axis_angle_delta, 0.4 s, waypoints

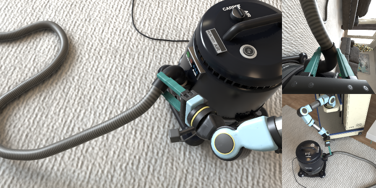R 758 -225 301, 94 8 -34, 35 -7 93, 43. Camera 527 9 896, 35 -25 -90, -51 -86 4

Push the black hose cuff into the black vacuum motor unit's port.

position: 0.1 -0.2 -0.2; rotation: 0.88 -0.12 -0.47 5.6; gripper: 0.0
